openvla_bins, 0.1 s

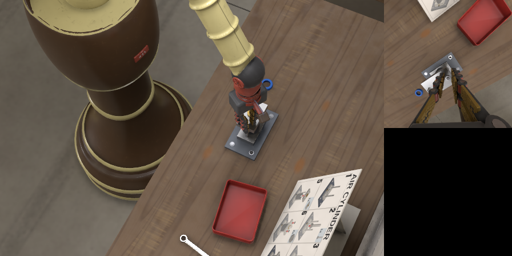R 158 -17 1803, 8 43 90, -86 48 -16, 19. Camera 1767, -8 -43 -90

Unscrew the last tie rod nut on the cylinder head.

127 128 128 131 147 170 36
